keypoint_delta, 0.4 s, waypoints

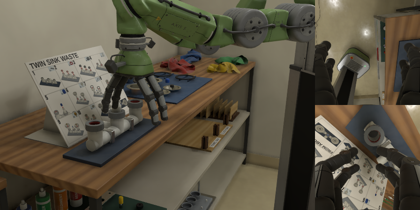R -104 305 1275, -8 100 -4, 37 -1 -93, 32, tips 18 -24 147, 18 24 146, -18 24 147, -18 -24 147. L -55 280 822, 0 100 0, -83 0 56, 126, tips 18 74 147, 18 -74 147, -18 -74 147, -18 74 147. Base. Camera 492, 0 31 95, 100 0 0

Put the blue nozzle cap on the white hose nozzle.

R545528644496498515462498498t500500500i500500500m500500500r500500500 L500500500 B500500500
